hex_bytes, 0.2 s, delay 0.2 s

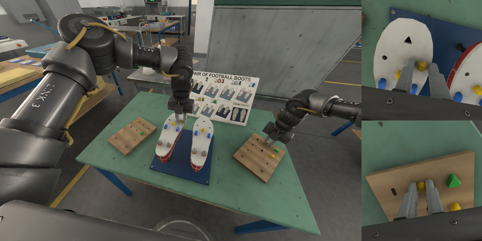R 478 559 381, 0 100 0, 65 0 -76, 15. L 2 425 430, 0 100 0, 96 0 -27, 25. Base. Camera 590, 0 71 71, 100 0 0

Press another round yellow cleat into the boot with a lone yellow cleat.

7FA8097A8800800800FF17F88047B1800800800C4E800800800
